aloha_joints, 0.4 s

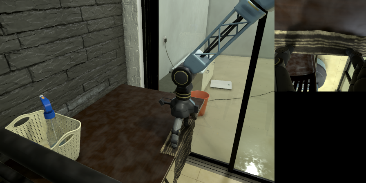R joints 16 65 9 77 -14 38 88, 837 -141 747, 1 -1 -100, 1 -100 1, 142, tips 0 -84 175, 30 125 157, 0 82 178, -30 124 158. Torso joints 547. Camera 632 565 1299, 46 -78 -43, -87 -49 -5
[0.279, 1.139, 0.166, 1.348, -0.250, 0.668, 1.544, 0.93, 0.000, -0.084, 0.175, 0.030, 0.125, 0.157, 0.000, 0.082, 0.178, -0.030, 0.124, 0.158, 0.547]

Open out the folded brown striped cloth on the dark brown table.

[0.265, 1.191, 0.166, 1.235, -0.240, 0.695, 1.532, 0.85, 0.000, -0.083, 0.176, 0.030, 0.124, 0.157, 0.000, 0.079, 0.178, -0.030, 0.125, 0.157, 0.547]
